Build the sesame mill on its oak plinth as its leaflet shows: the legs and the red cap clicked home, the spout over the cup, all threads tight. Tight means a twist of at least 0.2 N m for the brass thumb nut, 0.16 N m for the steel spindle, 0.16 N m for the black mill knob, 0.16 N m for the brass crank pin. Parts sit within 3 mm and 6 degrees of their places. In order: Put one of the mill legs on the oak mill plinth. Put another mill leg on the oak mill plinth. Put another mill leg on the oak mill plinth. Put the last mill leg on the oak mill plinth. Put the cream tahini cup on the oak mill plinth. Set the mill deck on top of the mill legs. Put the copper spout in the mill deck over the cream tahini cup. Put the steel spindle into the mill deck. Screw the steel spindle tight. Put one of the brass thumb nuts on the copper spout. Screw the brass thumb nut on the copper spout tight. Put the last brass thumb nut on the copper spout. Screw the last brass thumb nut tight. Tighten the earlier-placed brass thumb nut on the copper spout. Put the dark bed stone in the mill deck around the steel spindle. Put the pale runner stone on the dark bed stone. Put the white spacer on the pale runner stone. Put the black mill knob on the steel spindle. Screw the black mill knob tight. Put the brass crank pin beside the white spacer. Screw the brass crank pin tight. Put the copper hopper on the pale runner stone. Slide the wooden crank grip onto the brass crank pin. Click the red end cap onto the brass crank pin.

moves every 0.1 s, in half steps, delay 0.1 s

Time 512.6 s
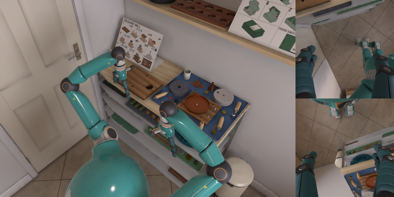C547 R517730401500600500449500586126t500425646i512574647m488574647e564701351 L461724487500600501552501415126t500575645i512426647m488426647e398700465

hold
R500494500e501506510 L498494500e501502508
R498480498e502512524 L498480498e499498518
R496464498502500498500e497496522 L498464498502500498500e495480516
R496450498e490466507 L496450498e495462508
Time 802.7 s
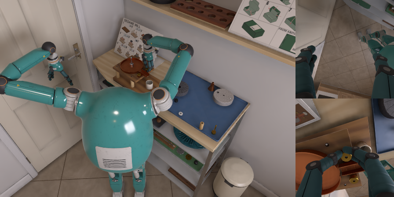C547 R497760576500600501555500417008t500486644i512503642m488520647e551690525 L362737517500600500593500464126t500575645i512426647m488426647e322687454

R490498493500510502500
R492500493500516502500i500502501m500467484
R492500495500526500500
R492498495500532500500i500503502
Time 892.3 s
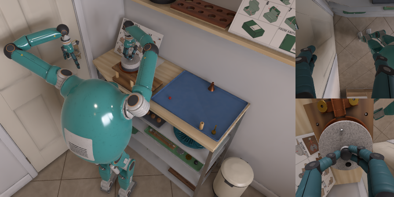C547 R466743587501600500423501437016t500484645i512516646m488518647e501687521 L369737564500600500570500429126t500575645i512426647m488426647e307687523

R498500502500532500500
R498500502502524500500
R498500502502516500500
R498500504500512500500
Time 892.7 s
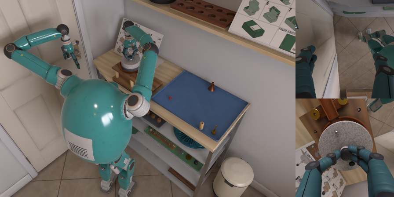C547 R466743587501600500411501455015t500484645i512515646m488518647e501686521 L370737564500600500570500429126t500575645i512426647m488426647e307687523

R498500504500512500500
R498500504500512500500
R500500502500498500500
hold
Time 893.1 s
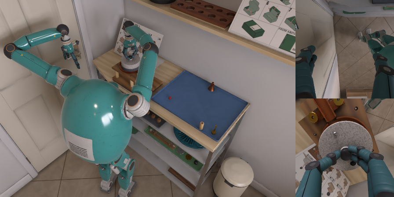C547 R466743587501600500407501462015t500484645i512515646m488518647e501686521 L370737564500600500570500429126t500575645i512426647m488426647e307687523

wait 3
Rt500521490i500485494m500481492
R498498502t500507497i500495498m500493498
R498496502t500499500i500501500m500501500
R498492502t500498500i500502500m500502500
R500480502t500497500i500503500m500503500
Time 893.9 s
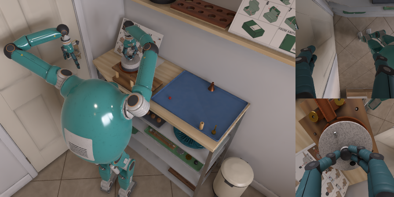C547 R466743587501600500409501460018t500483645i512516646m488519647e501686521 L370737564500600500570500429126t500575645i512426647m488426647e307687523

R502468500t500497500i500503500m500504500
R511458489500496500500t500494500i500506500m500505500
R525456476500490500500m500503500
R551472453500482500500i500504500
